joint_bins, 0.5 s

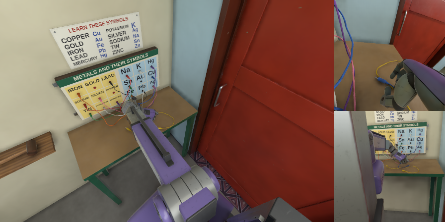R joints 14 74 98 -43 -79 137, 587 -277 41, 31 -26 -92, -68 -74 -1, 9, tips 17 28 104, 18 67 105, 6 36 86, -9 32 78, -18 32 71. Torso joints 656. Base. Camera 13 116 855, 48 -46 -74, -69 -72 0

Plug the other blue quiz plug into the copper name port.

134 126 132 131 135 130 20 128 129 128 128 127 128 128 128 128 128 128 128 128 128 128 128 128 128 128
